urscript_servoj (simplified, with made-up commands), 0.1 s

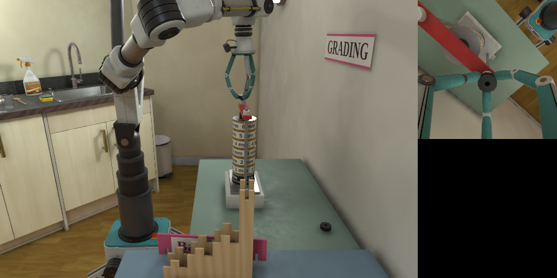R joints 140 50 -120 99 -62 93 120, 484 -216 353, 0 0 -100, -21 98 0, 25, tips 0 -18 198, 17 9 199, -18 9 199. Torso joints 301. Base. Camera 355 -1303 569, 0 95 -33, 100 -1 -2
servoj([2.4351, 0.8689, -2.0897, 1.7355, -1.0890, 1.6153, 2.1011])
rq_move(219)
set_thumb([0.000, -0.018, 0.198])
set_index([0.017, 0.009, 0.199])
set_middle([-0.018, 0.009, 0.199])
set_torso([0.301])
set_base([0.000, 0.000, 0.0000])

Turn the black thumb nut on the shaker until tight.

servoj([2.4934, 0.8482, -2.1716, 1.7371, -1.0514, 1.5792, 2.6459])
rq_move(240)
set_thumb([0.000, -0.004, 0.193])
set_index([-0.001, 0.001, 0.193])
set_middle([0.001, -0.002, 0.192])
